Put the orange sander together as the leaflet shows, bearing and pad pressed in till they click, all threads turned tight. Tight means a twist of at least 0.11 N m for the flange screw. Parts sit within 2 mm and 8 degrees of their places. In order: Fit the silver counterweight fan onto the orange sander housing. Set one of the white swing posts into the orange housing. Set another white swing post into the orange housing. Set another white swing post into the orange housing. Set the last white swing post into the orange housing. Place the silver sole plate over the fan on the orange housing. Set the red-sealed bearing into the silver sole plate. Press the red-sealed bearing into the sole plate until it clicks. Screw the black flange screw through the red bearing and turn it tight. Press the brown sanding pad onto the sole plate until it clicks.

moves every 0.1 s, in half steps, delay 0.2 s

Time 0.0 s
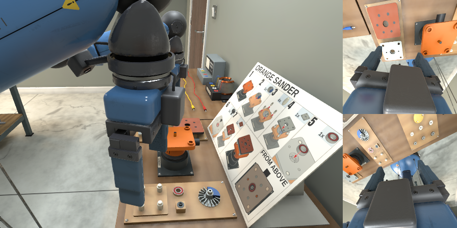C528 R493551308500600500476500403094e419517290 L502573412500600500476500403094e426527391

hold
B500503502
B501510507
B502519513
B503529520
B504538526
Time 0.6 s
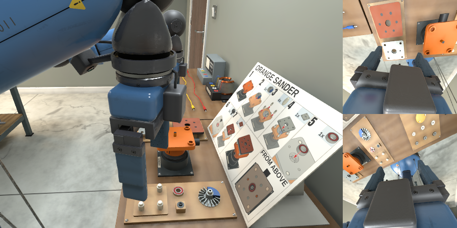C528 R494551313500600501478501402094e421517295 L501572418500600501478501402094e426527396

R503500512 B505545531
B505551535
B505555537
B504556539
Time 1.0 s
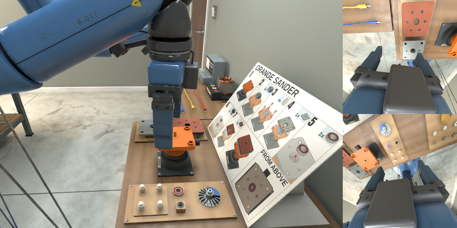C528 R501551340500600500486500401094e428517311 L500573444500600500486500401094e426527412

B504556540
B504556540
B505554537
B505549534
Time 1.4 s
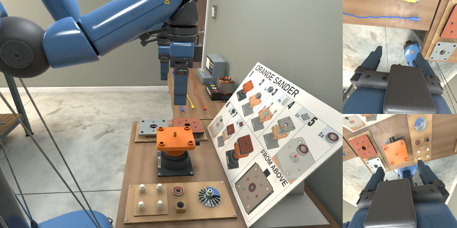C528 R507551386500600500500500400094e440517351 L492573489500600500499500400094e423527451

L499498498 B504544530
B503537526
B503528520
B502518514
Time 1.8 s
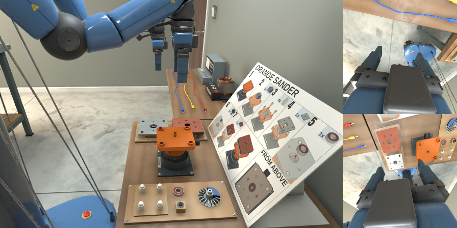C528 R508551420500600499509500400094e444517377 L483573521500600500509500400094e418527475

B501509507
hold
hold
hold
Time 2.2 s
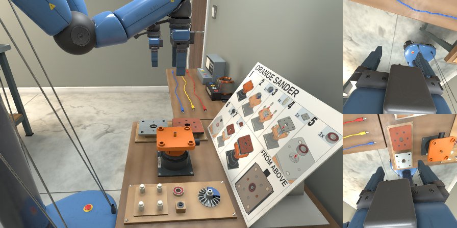C528 R507551428500600499512499401094e444517384 L479573529500600500512500401094e416527482

hold
hold
R500500500500498500460 L498502501500502500474 B500500500
R504508479500488500460 L499504477500512500500
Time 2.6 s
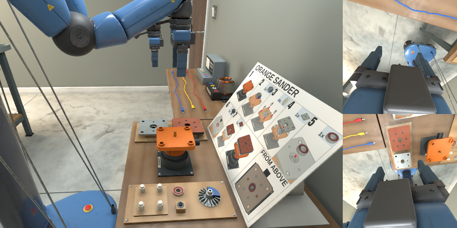C528 R507551427500600500512500401094e444517384 L480573527500600500511500401094e416527481

R510516451500478500460 L503504447500524500500
R517522424500464500460 L505506421500538500500
R520528410500454500469 L505510405500548500500
R521532406500450500500 L504514402500552500500
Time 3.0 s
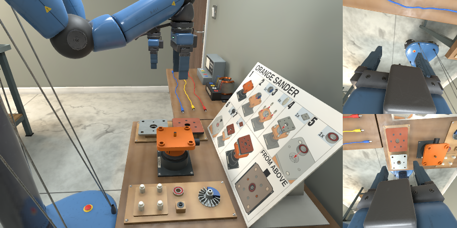C528 R510554418500600500528500404057e443519379 L480574518500600500494500400094e413528476

R519532408500450500500 L505514403498554501500
R520530410499450498500 L505514403498554501500
R522530409499450498500 L505512403497552499500
R521532408500448500500 L505512403497552499500
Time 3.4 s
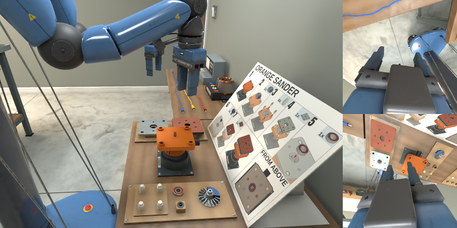C528 R514561399500600500558501418040e442522372 L481577498500600500459500409077e409530470

R521532406500448500500 L504512402500552500500
R521530406499450498500 L504512402500552500500
R521532408497450499500 L505512403498552501500
R521536412497448499500 L505514403498554501500
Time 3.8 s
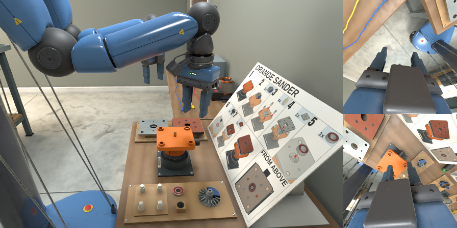C528 R518568379500600501584500446040e441523364 L482580477500600501427500432068e404531465

R520542415500448500500 L505514403497554499500
R519554424500450500500 L505512405497552499500
R516568433499450498500 L507512409500548500500
R514578443499450498500 L505514427500538500500
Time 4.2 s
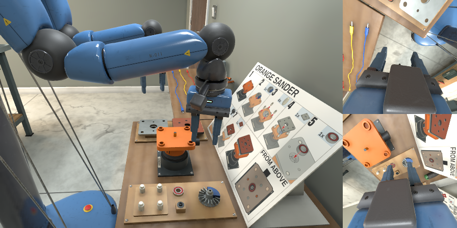C528 R523577359500600501598501482040e443523357 L483583456500600500406500467068e404532461

R511580452499452498500 L502514450498526501500
R506566467499464498500 L500508474498514501500
R502548484497478499500
R502524495497490499500
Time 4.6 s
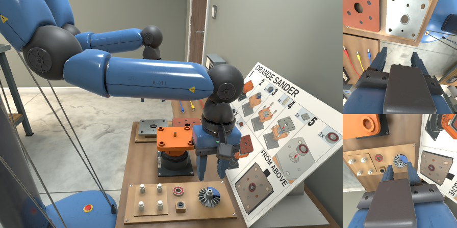C528 R526594347500600501598500518040e447521352 L484586441499600500400499492068e406531459

R500506500500496500500
hold
hold
R500514500500502500500
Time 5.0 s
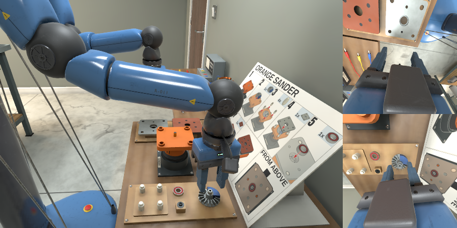C528 R526598346500600500597500525040e449520352 L484586441499600500400499493068e406531458

R499526498500504500500
R500530500
R502526499
R500514500
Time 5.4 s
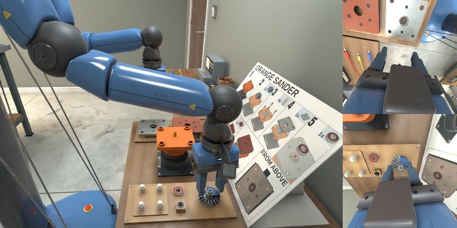C528 R526602346500600500597500524040e450519351 L484586441499600500400499493068e406531458

hold
hold
hold
R500500500
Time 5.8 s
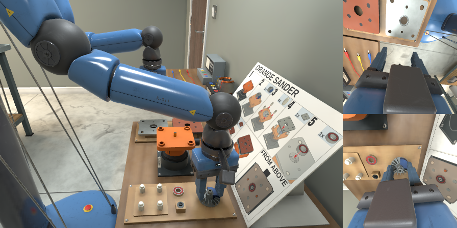C528 R526605346500600500597500524040e451518351 L484586441499600500400499493068e406531458

R500500500500500500460
hold
hold
hold
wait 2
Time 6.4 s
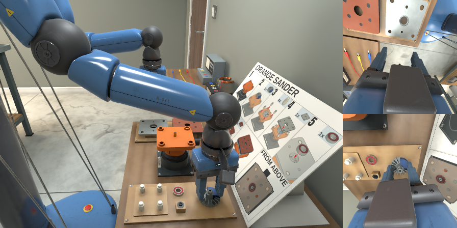C528 R526605346500600500597500524039e451518351 L484586441499600500400499493068e406531458

R498502501
hold
R500496500500502500500
R500474500500508500500
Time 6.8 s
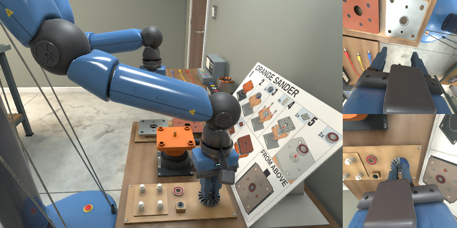C528 R526605346500600500597500524015e451518351 L484586441499600500400499493068e406531458

R499450503500518500500
R494440511500542500500
R487442520500564500500
R484446524500574500500
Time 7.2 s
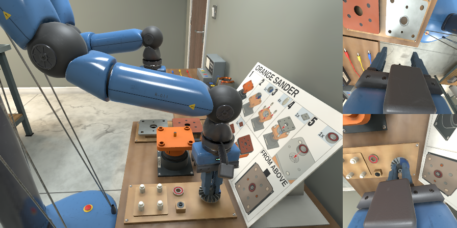C528 R526600346500600500599500517015e449520352 L484586441499600500400499493068e406531458

R483448526500574500500
R483448528501574502500
R481452529501574502500
R477458535501576502500
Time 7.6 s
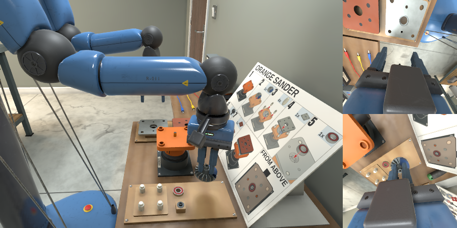C528 R523587351501600500594499465015e442523354 L484586441499600500400499493068e406531458

R475464540500576500500
R473472545500574500500
R468484549501574502500
R467492552500574500500
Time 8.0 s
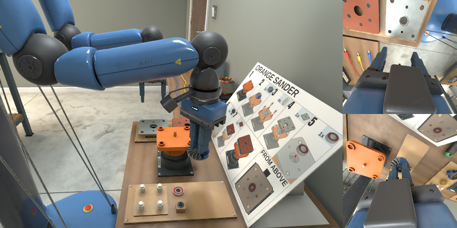C528 R517577360500600500554499416015e437526357 L484586441499600500400499493068e406531458

R469498551500574500500
R469500551500576500500
R468502549502574499500
R472504543502564499500
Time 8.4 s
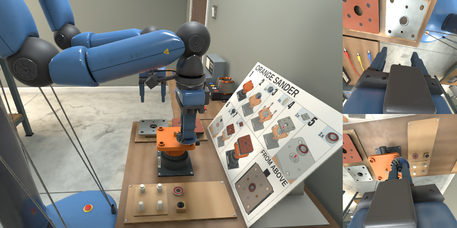C528 R511576370500600499508499400015e432527359 L484586441499600500400499493068e406531458

R478508537501552502500
R487506522501530502500
R496502506500510500500
hold
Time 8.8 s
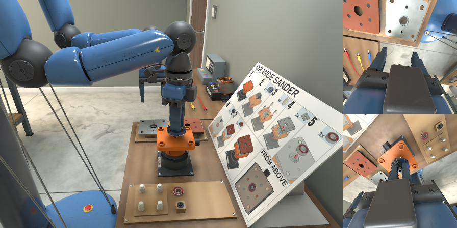C528 R505577380500600500461499408015e428529361 L484586441499600500400499493068e406531458

hold
R500500500
R500502500
R500508500
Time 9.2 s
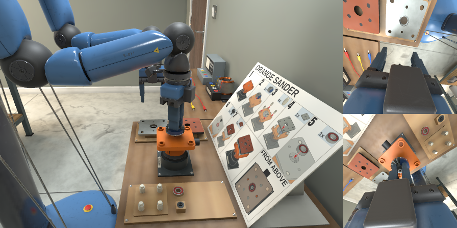C528 R505577380500600500457500410015e428529361 L484586441499600500400499493068e406531458

R500514500
R500516500
R500516500
hold
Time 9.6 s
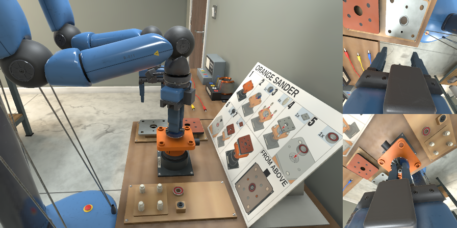C528 R505580380500600499457499410015e428529361 L484586441499600500400499493068e406531458

R500508500
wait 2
R497516499
R497524499
R496528500
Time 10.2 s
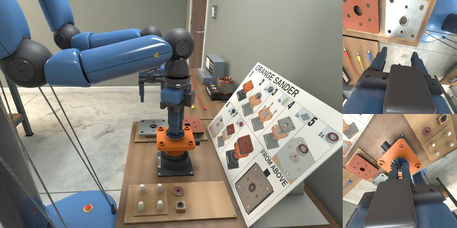C528 R505580380500600499457499410015e428529361 L484586441499600500400499493068e406531458

R495528498
R495526498
R495524498
R497512499
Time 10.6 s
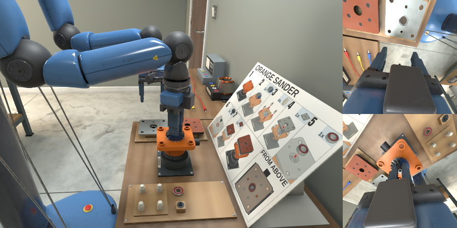C528 R505582380501600500457500410015e427529361 L483585441500600500400500493068e406531458

R500500500
R500498500
hold
hold
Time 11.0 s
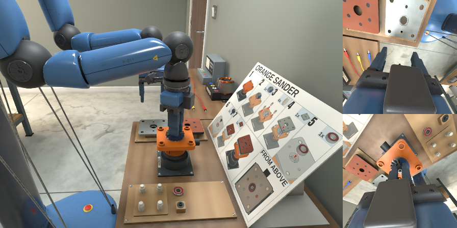C528 R505582380500600500457500410015e427529361 L484586441499600500400499493068e406531458

R500498500500500500511
hold
hold
hold
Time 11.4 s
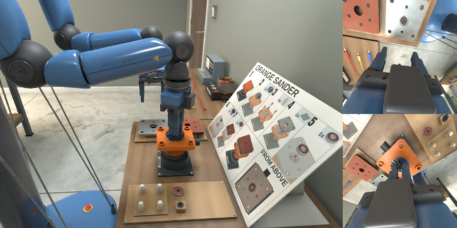C528 R505582380500600500457500410015e427529361 L484586441499600500400499493068e406531458

hold
hold
R500496500
R499480498
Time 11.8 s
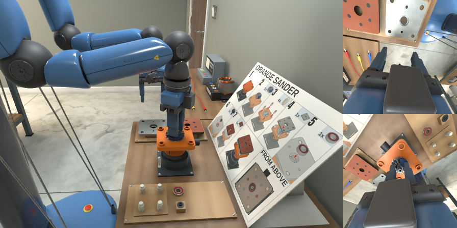C528 R505582380500600500457500410026e427529361 L484586441499600500400499493068e406531458

R497464493500496500500
R489466468500488500500
R479478442500480500500
R472492419500474500500
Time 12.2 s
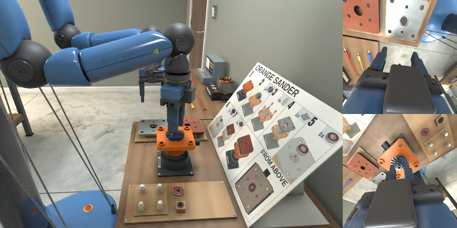C528 R504576377500600500460500408026e427529360 L484586441499600500400499493068e406531458

R469504407500470500500
R470528415500468500500
R476552430500470500500
R483578451498470501500
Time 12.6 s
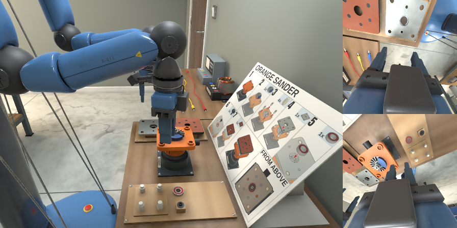C528 R498576361500600500478500402026e421531357 L484586441499600500400499493068e406531458

R489590468498470501500
R494582479498474501500
R497560486499484498500
R498532494499492498500
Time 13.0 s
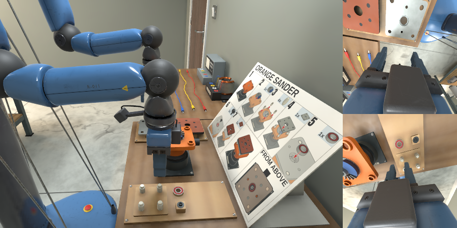C528 R495593351499600500501500400026e416532354 L484586441499600500400499493068e406531458

hold
hold
hold
R501512502
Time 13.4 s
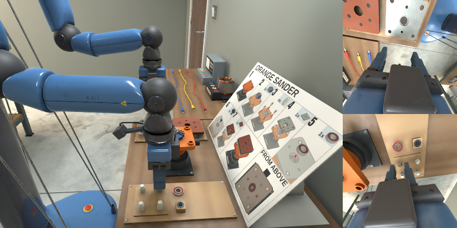C528 R495599350500600500507500400026e415532354 L484586441499600500400499493068e406531458

R501526502
R499530503
R498526501
R500516500
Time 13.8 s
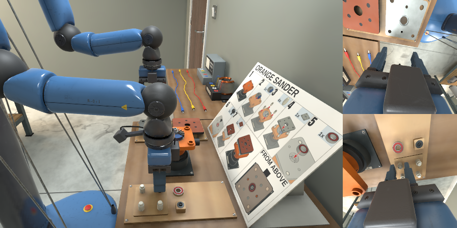C528 R495604350500600500507500400026e416532354 L484586441499600500400499493068e406531458

R500504500
hold
hold
R500500500500500500474
hold
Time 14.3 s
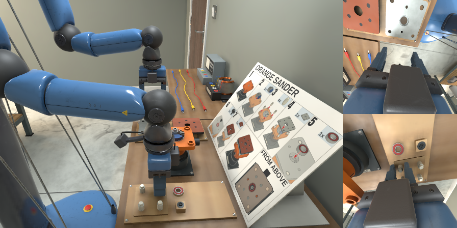C528 R495606350500600500506500400026e416531354 L484586441499600500400499493068e406531458

hold
hold
hold
hold
R500494500
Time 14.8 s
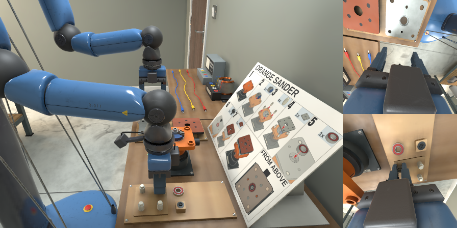C528 R495606350500600500506500400012e416531354 L484586441499600500400499493068e406531458

R500474500
R499450503
R503428507
R506412515
R511406522
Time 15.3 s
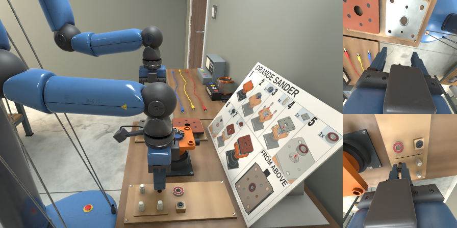C528 R495600350500600500506500400012e415532354 L484586441499600500400499493068e406531458

R514410529
R521428543
R529450557
R535472572
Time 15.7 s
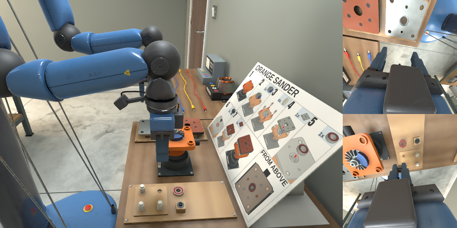C528 R497580355500600500507500400012e417531355 L484586441499600500400499493068e406531458

R540490583
R541498587
R541500587
R539506581
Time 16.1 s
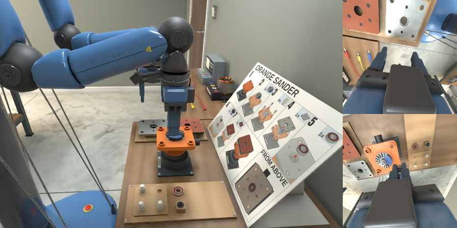C528 R505573372500600499506499400012e429528360 L484586441499600500400499493068e406531458

R533514571
R523524547
R511532522
R502528506
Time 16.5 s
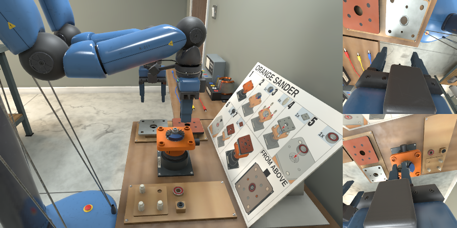C528 R513576389500600499507499400012e438525366 L484586441499600500400499493068e406531458

R500520500
R499516498
R499514498
hold
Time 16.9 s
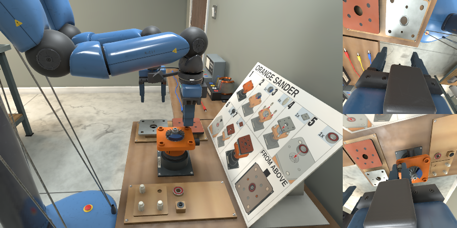C528 R514581391500600500507500400012e438524366 L484586441499600500400499493068e406531458

hold
hold
R500500500500500500514
hold
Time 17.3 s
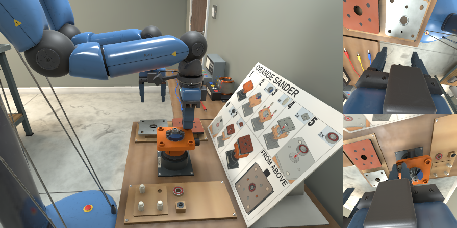C528 R514583391500600500507500400012e438524366 L484586441499600500400499493068e406531458

hold
hold
hold
R500500500
R500488500
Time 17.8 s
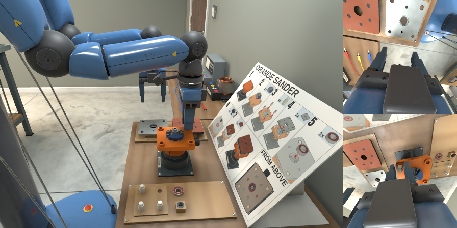C528 R514583391500600500506500400026e438524366 L484586441499600500400499493068e406531458

R499466498
R491458488
R478468472
R463482450
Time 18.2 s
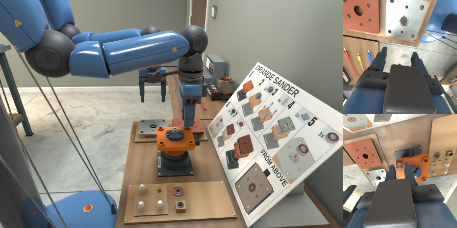C528 R514578390500600500507500400026e438524366 L484586441499600500400499493068e406531458

R448490430
R440496419
R439500417
R441504418
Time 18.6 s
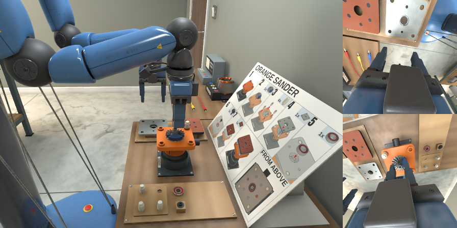C528 R505575378500600500506500400026e430528362 L484586441499600500400499493068e406531458

R442506420
R445522427
R455546441
R466570453
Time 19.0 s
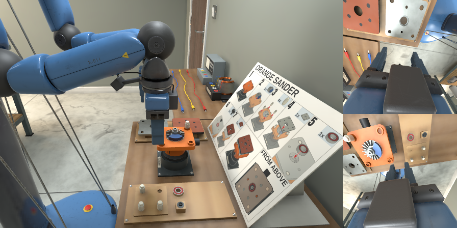C528 R490577358500600500506500400026e412532355 L484586441499600500400499493068e406531458

R475586465
R482582477
R490564485
R494540491
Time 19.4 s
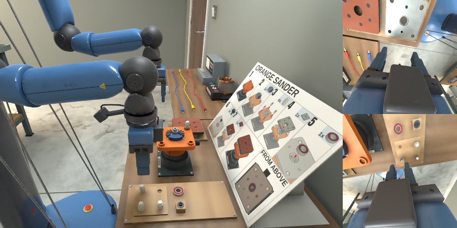C528 R484594350500600500507500400026e405533355 L484586441499600500400499493068e406531458

R497516499
hold
R500500500
hold
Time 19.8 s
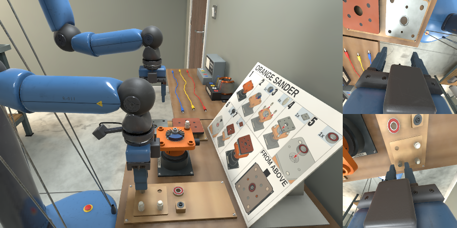C528 R484599349500600500507500400026e404533355 L484586441499600500400499493068e406531458

hold
R500512500
R500524500
R500530500
R498526501
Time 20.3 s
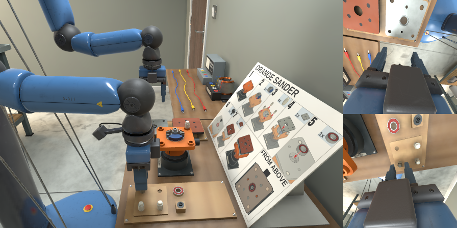C528 R484600349500600500507500400026e404533355 L484586441499600500400499493068e406531458

R498514501
R500504500
hold
hold
